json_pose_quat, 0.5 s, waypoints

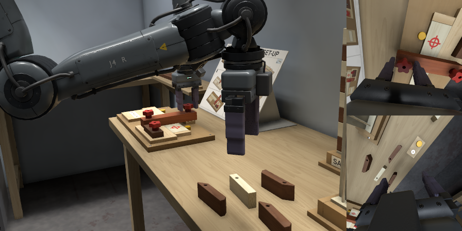R 452 -49 999, 0 0 -100, 0 -100 0, 94. L 90 567 882, 0 0 -100, -69 -72 0, 49. Base. Camera 610 -675 1222, -41 87 -27, 91 41 -6
{"right": {"position": [0.452, -0.049, 0.999], "rotation": [0.000, -1.000, 0.000, 0.000], "gripper": 0.094}, "left": {"position": [0.090, 0.567, 0.882], "rotation": [0.000, 0.928, -0.372, -0.001], "gripper": 0.049}, "base": [0.000, 0.000, 0.000]}

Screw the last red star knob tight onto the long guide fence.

{"left": {"position": [0.090, 0.568, 0.882], "rotation": [-0.002, 0.991, 0.131, -0.001]}}
